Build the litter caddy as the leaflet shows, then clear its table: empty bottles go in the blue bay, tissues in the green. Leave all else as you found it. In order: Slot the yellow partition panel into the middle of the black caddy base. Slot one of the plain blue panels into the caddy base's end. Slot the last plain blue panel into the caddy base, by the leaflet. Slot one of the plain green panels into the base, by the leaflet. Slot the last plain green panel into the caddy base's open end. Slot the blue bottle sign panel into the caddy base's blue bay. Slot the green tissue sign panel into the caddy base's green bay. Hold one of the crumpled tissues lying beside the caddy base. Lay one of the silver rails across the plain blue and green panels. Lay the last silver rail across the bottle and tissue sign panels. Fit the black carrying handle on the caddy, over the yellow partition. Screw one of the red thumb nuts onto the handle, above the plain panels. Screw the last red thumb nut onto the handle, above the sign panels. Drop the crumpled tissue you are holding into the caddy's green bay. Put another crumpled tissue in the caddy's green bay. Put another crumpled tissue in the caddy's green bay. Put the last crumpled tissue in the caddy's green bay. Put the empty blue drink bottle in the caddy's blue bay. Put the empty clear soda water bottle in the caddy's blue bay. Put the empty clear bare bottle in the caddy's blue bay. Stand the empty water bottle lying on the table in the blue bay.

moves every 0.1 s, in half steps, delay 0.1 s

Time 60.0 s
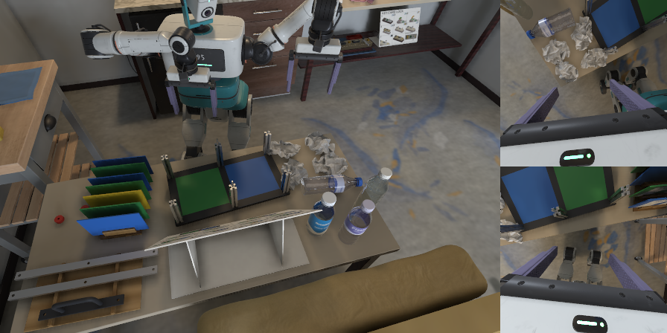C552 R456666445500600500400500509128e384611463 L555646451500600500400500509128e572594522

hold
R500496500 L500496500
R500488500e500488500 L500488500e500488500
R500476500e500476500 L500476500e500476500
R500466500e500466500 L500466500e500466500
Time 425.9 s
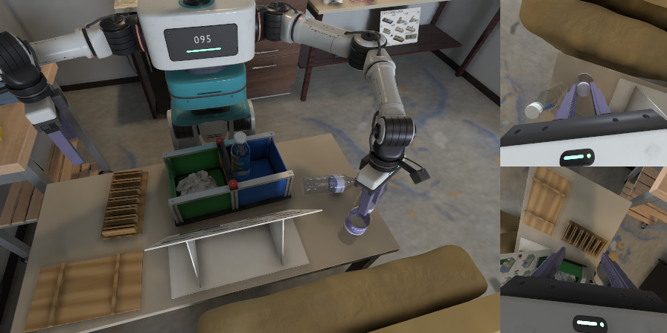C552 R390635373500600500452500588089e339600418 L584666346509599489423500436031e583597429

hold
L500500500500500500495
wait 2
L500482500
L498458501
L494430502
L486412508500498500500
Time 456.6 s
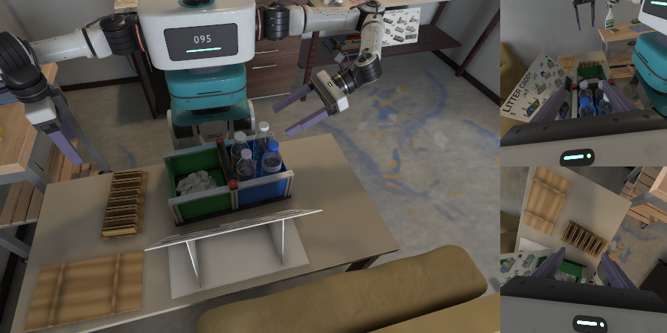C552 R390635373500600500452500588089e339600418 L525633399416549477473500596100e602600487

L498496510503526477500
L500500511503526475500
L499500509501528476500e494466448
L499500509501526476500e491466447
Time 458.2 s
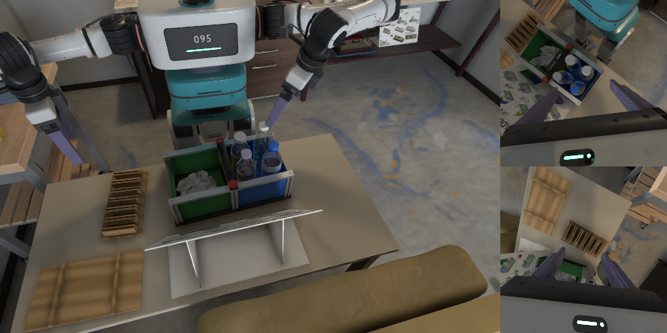C552 R390635373500600500452500588089e339600418 L525630406475596514552501585128e593577451

L503496501485526480500
L500496500484526483500
L500496500484526483500
L502496499488520486500
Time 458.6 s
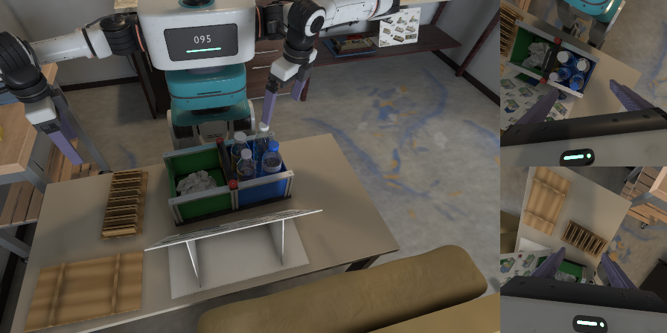C552 R390635373500600500452500588089e339600418 L526630406492599507568500573128e589573448

L500496500490514491500
L500498500494508496500
hold
hold
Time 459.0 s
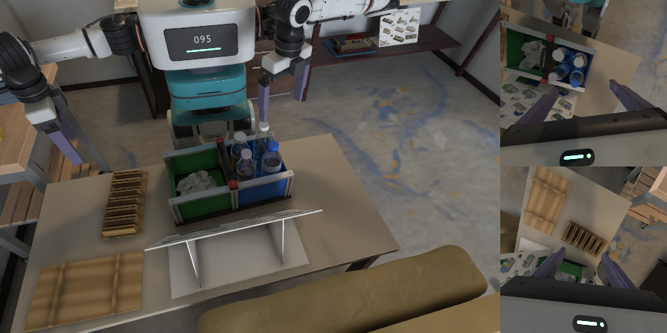C552 R390635373500600500452500588089e339600418 L526629406500600499576500565128e588570447

hold
hold
hold
hold
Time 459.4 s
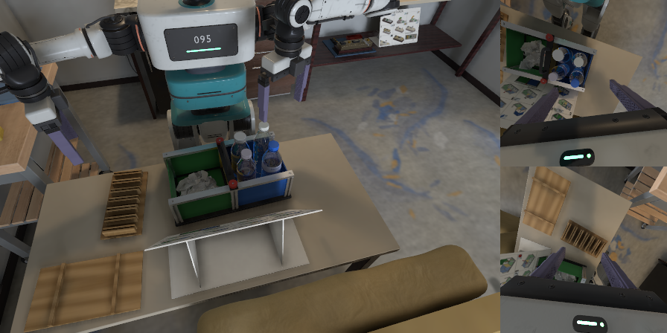C552 R390635373500600500452500588089e339600418 L526629406500600499576500565128e588570447

hold
hold
hold
hold
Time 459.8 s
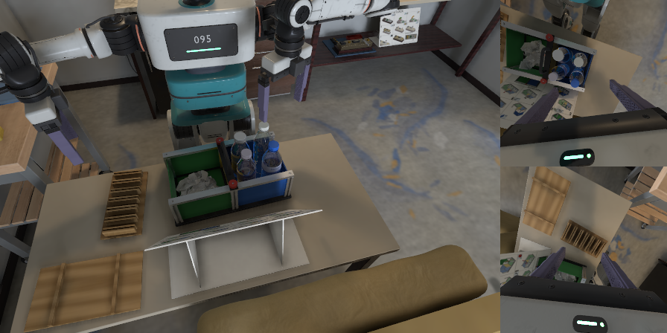C552 R390635373500600500452500588089e339600418 L526629406500600500576500565128e588571447

done
